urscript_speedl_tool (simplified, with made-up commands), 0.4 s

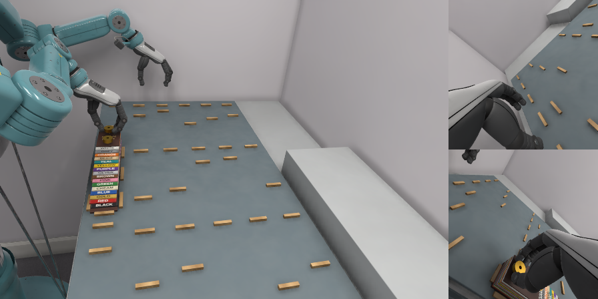R -270 428 756, 1 100 0, 99 -1 14, 18, tips 15 31 124, 24 64 125, 7 64 125. L -206 409 1069, 0 100 0, -97 0 -24, 66, tips 15 -7 124, 21 -87 126, 4 -87 125. Base. Camera 512, 5 52 85, 99 -10 0

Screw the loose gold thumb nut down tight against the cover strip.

right: speedl(in_tool([0.002, 0.000, 0.000, 0.00, 0.00, -0.23]), a=5)
right: rq_move(205)
right: set_thumb([-0.010, -0.017, 0.003])
right: set_index([-0.001, 0.009, 0.003])
right: set_middle([0.000, 0.007, 0.003])
left: speedl(in_tool([0.000, 0.000, 0.000, 0.00, 0.00, 0.00]), a=5)
left: rq_move(81)
left: set_thumb([0.000, 0.000, 0.000])
left: set_index([0.000, 0.000, 0.000])
left: set_middle([0.000, 0.000, 0.000])
set_base([0.000, 0.000, 0.000])
